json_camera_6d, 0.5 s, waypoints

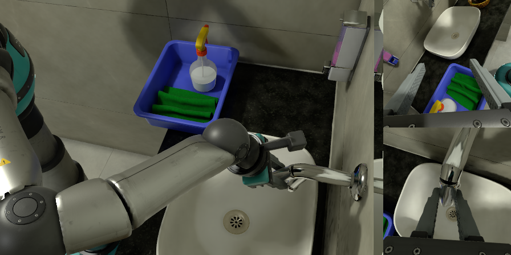R 170 93 704, 53 32 78, 3 92 -39, 25. L -117 -346 887, 45 89 1, -89 45 10, 80. Camera 886, -8 -62 -78
{"right": {"position": [0.170, 0.093, 0.704], "rotation": [0.845, -0.232, -0.483, 0.030, 0.920, -0.390], "gripper": 0.025}, "left": {"position": [-0.117, -0.346, 0.887], "rotation": [-0.088, 0.053, -0.995, -0.889, 0.446, 0.103], "gripper": 0.080}}

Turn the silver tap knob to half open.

{"right": {"position": [0.170, 0.092, 0.706], "rotation": [0.828, -0.119, -0.548, -0.258, 0.787, -0.561], "gripper": 0.000}, "left": {"position": [-0.117, -0.346, 0.887], "rotation": [-0.088, 0.053, -0.995, -0.889, 0.446, 0.102], "gripper": 0.080}}
